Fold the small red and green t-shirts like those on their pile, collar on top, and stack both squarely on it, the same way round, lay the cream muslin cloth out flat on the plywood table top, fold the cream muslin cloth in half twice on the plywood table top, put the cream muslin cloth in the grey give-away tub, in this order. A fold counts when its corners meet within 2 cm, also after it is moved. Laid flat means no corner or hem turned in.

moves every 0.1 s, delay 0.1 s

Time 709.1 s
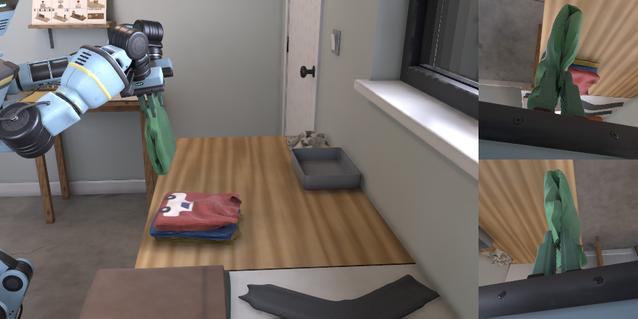C522 R442586550510593536401512495008e385577490 L441589582512593465599489505008e376568642

R497482500500500506500e498475505 L495482500500500506500
R496484500499500505500e498476505 L496484500500500506500
R496486499499500505500e498481505 L496486499500500505500
R498492500500500503500e498489503 L497492500e500493494
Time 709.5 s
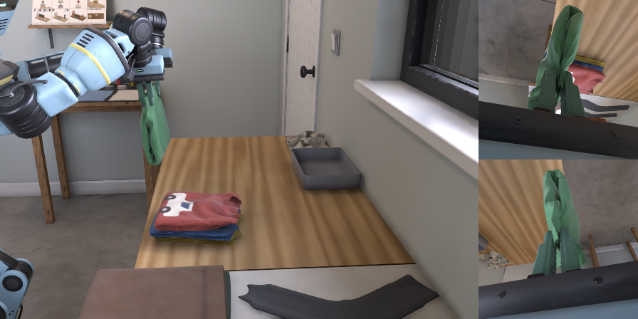C522 R440579549502593536400504495007e384567492 L439582582505593464600497505008e376563637

Le499498500
hold
R500498500
hold
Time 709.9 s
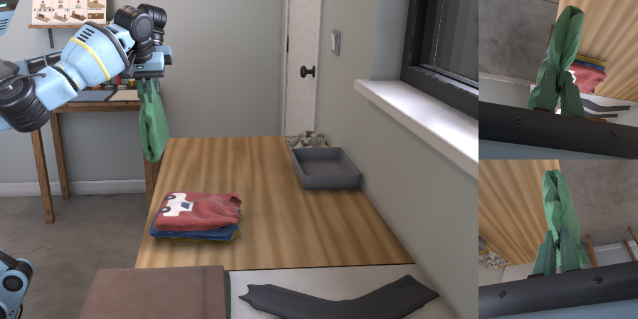C522 R440579550501593536400504495007e384565492 L439581582505593465600497505008e376562637

L500500500
hold
hold
hold
